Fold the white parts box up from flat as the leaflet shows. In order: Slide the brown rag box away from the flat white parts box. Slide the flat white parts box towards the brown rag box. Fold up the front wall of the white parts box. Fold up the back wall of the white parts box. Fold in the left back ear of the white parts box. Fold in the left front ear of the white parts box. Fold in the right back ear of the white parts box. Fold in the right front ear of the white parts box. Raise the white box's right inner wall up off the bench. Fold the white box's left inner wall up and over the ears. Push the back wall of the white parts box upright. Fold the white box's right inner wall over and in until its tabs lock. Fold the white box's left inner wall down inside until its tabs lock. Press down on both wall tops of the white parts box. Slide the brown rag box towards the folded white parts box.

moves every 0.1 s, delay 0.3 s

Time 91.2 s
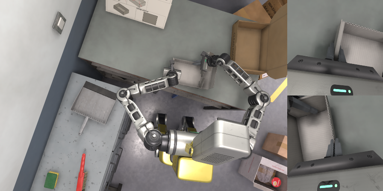C586 R586804323448584513520498598002e660753260 L550810317510585552598500481009e476770266

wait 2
L502506502504501499509
L502511502505501499500
L502516503507501499500
L502520503507501499500
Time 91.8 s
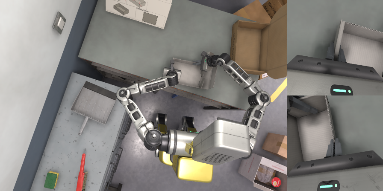C586 R586804323448584513520498598002e660753260 L550810317510585552598500480009e476768266

L502522502
L501523502506501499509
hold
L501523503
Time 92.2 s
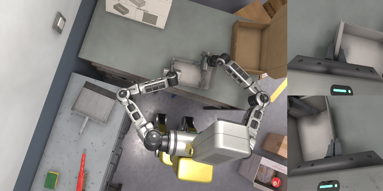C586 R586804323448584513520498598002e659753260 L550810317511584553598500480010e476769266

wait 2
R499504501498500500528 L501518502504501499500
R499501501497501500500 L501513502503501500500
R499491502 L501508502502501500500
R501477502 L501504502501500500500
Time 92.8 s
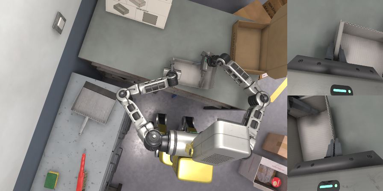C586 R586804323448584513520498598002e659753260 L550810317511584553598500480011e475769266

R504472499500504500500e508480498 L500503502
R507472497500508500503e514481493
R510475494501513500500e518485490
R512479492501516500500e520485488
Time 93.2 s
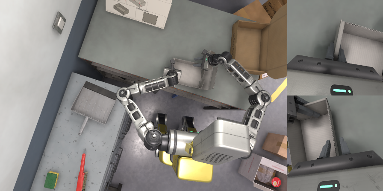C586 R586798323448585512522500598030e659751260 L551810317512585551598500478010e476769266

R514483491501518501500e521486486
R515483491501518501505e520486485
R517485491500518501500e519486484
R519488490500518500500
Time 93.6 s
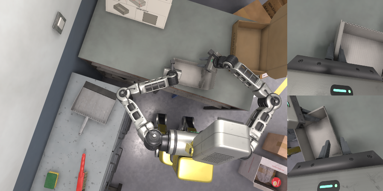C586 R591787320452584523542499591033e667743256 L551810317512585551598500478010e476768266

R520492490500518500500
R521494490501517500504
R523497490501517500500
R523499490500518501500
